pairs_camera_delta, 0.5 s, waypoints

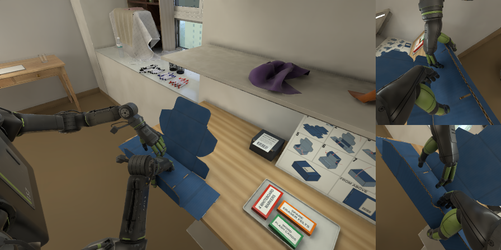R -119 220 746, 2 80 60, 35 -57 74, 71, tips 15 3 124, 21 88 125, 4 91 125, -13 91 121, -27 93 108. L -167 130 826, 9 77 63, -80 -33 50, 76, tips 15 -1 124, 21 -93 126, 4 -92 125, -13 -91 122, -28 -92 108. Base. Camera 1518, 1 -79 -61

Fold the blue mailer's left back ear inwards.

R: position x=-1 y=+11 z=+5 rotation rx=-2.2 ry=-0.2 rz=+0.5 grip=+4 thumb thumb_x=-1 thumb_y=-1 thumb_z=+0 index index_x=+1 index_y=+7 index_z=+0 middle middle_x=+0 middle_y=+1 middle_z=+0 ring ring_x=+0 ring_y=+0 ring_z=+1 little little_x=+0 little_y=+0 little_z=+0 | L: position x=-73 y=-79 z=+42 rotation rx=-12.0 ry=-2.1 rz=-25.9 grip=-41 thumb thumb_x=+0 thumb_y=-21 thumb_z=+0 index index_x=+0 index_y=+23 index_z=+0 middle middle_x=+0 middle_y=+24 middle_z=+0 ring ring_x=+0 ring_y=+23 ring_z=+0 little little_x=+0 little_y=+27 little_z=+1
